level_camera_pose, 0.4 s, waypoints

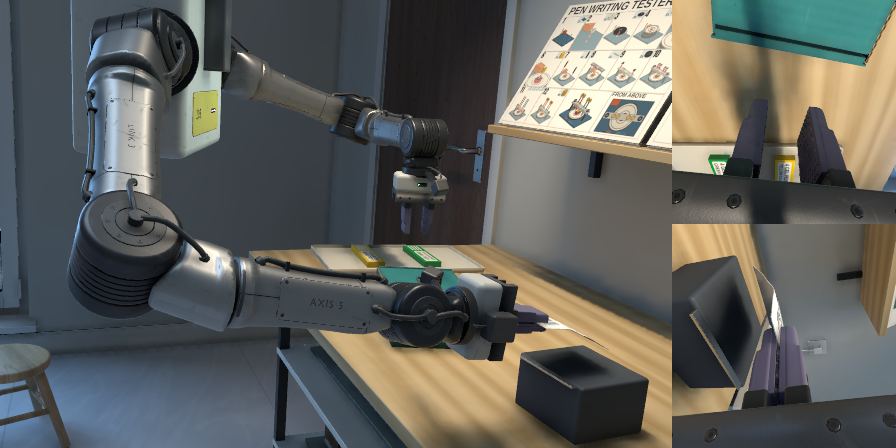R 263 282 837, 92 11 38, 10 -99 4, 0. L 172 275 1330, 0 100 0, -100 0 -7, 28. Base. Camera 422, 1 21 98, 100 -6 0
R566571459592511538510401504000 L543569582500600500400500493028 B500500500

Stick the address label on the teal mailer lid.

R553568494594524524524403505000 L543569583500600500400500493028
